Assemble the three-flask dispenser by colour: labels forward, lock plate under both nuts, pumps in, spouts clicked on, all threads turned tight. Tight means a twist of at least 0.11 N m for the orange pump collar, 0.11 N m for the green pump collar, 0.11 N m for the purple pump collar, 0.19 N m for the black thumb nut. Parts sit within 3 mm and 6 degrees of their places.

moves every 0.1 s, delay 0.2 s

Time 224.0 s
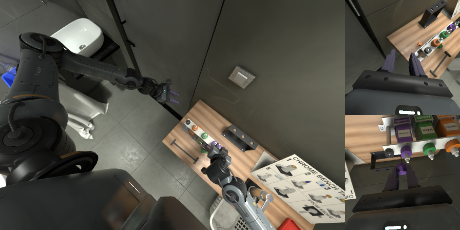C571 R564679268538579549421500562024e591622165 L507677334574567499498500400038e397583329

R500501503
hold
hold
hold
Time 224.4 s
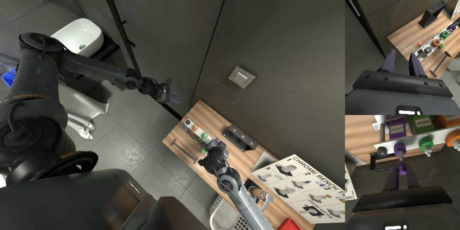C571 R563680272541579546426500567024e588626170 L507677334574567499498500400038e397583329

R500503500
R499506500
R500507500
R500507500
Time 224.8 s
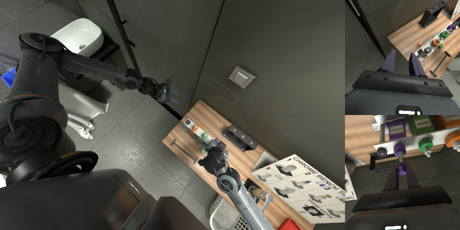C571 R563681272541579546425500567024e588625171 L507677334574567499498500400038e397583329

R500507500
R499507500
R500506500
R500505500
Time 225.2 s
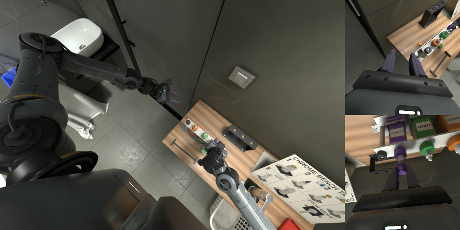C571 R563684272541579546426500567024e589624172 L507677334574567499498500400038e397583329

R500504500
R499504500
hold
hold
